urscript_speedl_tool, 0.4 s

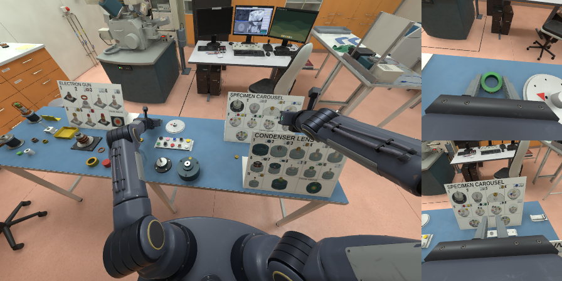R 309 397 456, 9 57 82, 99 0 -11, 18. L -381 713 770, 9 59 80, 99 0 -11, 47. Base. Camera 729, 0 77 64, 100 0 0

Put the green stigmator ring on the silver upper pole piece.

speedl(in_tool([0.000, 0.000, 0.000, 0.00, 0.00, 0.00]), a=5) # right
rq_move(214) # right
speedl(in_tool([0.058, 0.007, -0.052, -0.01, 0.00, 0.01]), a=5) # left
rq_move(170) # left
set_base([0.000, 0.000, 0.000])
